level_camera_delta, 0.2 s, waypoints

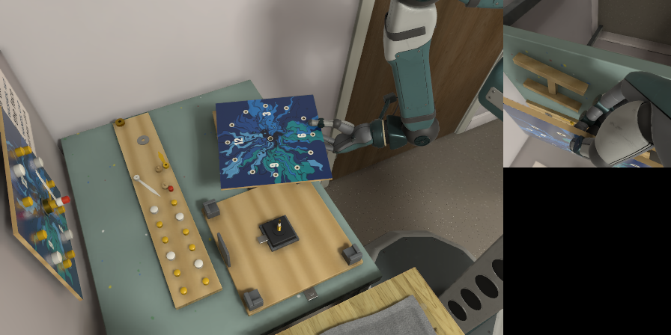R 136 718 654, -93 -31 21, -33 94 -7, 3, tips 15 39 123, 20 54 124, 4 60 125. Base. Camera 840, 0 80 60, 100 1 0

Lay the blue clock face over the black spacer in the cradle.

R499487481499495496497t505519492i500493498m500494498
